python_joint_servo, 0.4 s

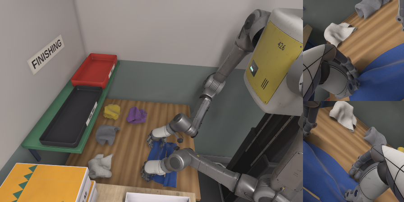R joints 11 13 -64 84 -24 -62 76, 478 -12 23, 5 1 -100, 100 3 5, 34, tips 15 26 134, 24 76 135, 6 76 135, -11 74 131. L joints -3 14 -37 89 -18 -47 45, 497 157 14, 4 0 -100, -100 5 -4, 0, tips 18 -46 131, 24 -60 133, 6 -60 133, -11 -59 131. Torso joints 937. Base. Camera 495 572 885, 3 -75 -66, -100 -8 4
right.servo_j([0.195, 0.234, -1.120, 1.471, -0.414, -1.081, 1.331])
right.gripper.move(0.034)
right.move_thumb(0.015, 0.026, 0.134)
right.move_index(0.024, 0.076, 0.135)
right.move_middle(0.006, 0.076, 0.135)
right.move_ring(-0.011, 0.074, 0.131)
left.servo_j([-0.045, 0.244, -0.638, 1.559, -0.306, -0.827, 0.786])
left.gripper.move(0.000)
left.move_thumb(0.018, -0.046, 0.131)
left.move_index(0.024, -0.060, 0.133)
left.move_middle(0.006, -0.060, 0.133)
left.move_ring(-0.011, -0.059, 0.131)
torso.move(0.937)
base.move(0.000, 0.000, 0.000)

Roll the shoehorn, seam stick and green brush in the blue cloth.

right.servo_j([0.181, 0.237, -1.123, 1.477, -0.440, -1.077, 1.342])
right.gripper.move(0.035)
right.move_thumb(0.014, 0.025, 0.134)
right.move_index(0.024, 0.077, 0.135)
right.move_ring(-0.011, 0.077, 0.132)
left.servo_j([-0.044, 0.243, -0.638, 1.552, -0.305, -0.825, 0.787])
left.move_thumb(0.018, -0.054, 0.128)
left.move_index(0.024, -0.055, 0.132)
left.move_middle(0.006, -0.058, 0.133)
left.move_ring(-0.011, -0.058, 0.131)
